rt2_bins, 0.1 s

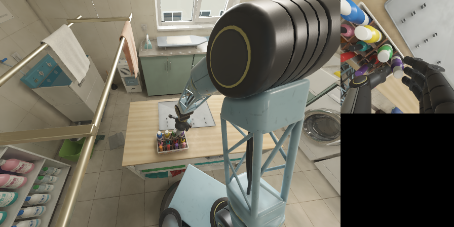R 400 379 113, 9 0 -100, 100 -1 9, 31, tips 0 -28 176, 30 26 178, 0 26 179, -30 26 178. Base. Head 31 53. Camera 3 242 875, 51 31 -80, 51 -86 0

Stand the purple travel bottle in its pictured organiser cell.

0 127 128 130 128 128 128 203 128 128 128 128 128 128 128 128 128 128 128 128 128 128 128 128 128
